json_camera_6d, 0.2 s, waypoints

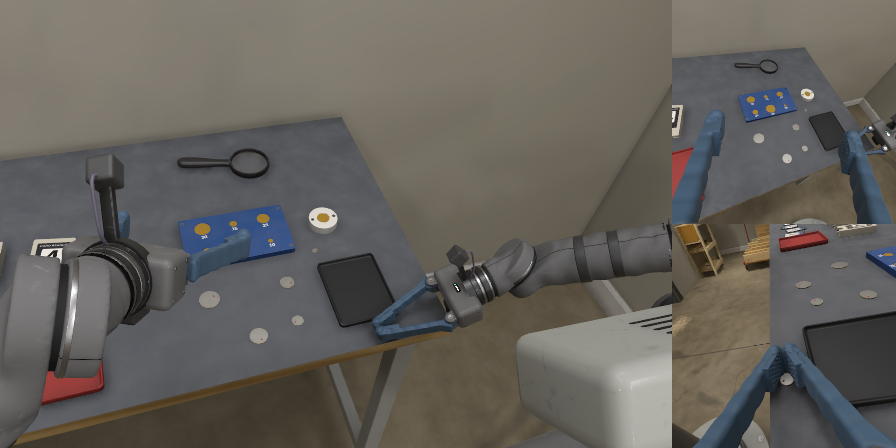R 76 174 993, -91 41 1, -31 -72 62, 0. L -173 14 663, 10 -21 97, 99 15 -7, 124. Camera 854, 10 -68 -73
{"right": {"position": [0.076, 0.174, 0.993], "rotation": [-0.260, -0.564, -0.783, -0.312, -0.719, 0.621], "gripper": 0.000}, "left": {"position": [-0.173, 0.014, 0.663], "rotation": [0.128, -0.967, -0.221, 0.987, 0.146, -0.068], "gripper": 0.124}}

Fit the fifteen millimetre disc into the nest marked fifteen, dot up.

{"right": {"position": [0.096, 0.172, 1.000], "rotation": [-0.265, -0.565, -0.781, -0.301, -0.721, 0.624], "gripper": 0.000}, "left": {"position": [-0.173, 0.013, 0.663], "rotation": [0.128, -0.967, -0.220, 0.987, 0.146, -0.068], "gripper": 0.124}}
